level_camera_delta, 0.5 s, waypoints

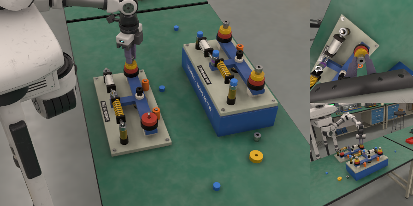R -92 912 1242, 0 100 0, 42 0 91, 23. Base. Camera 1837, 0 67 74, 100 1 0

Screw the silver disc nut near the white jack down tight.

R500500501500556500478 B500500500
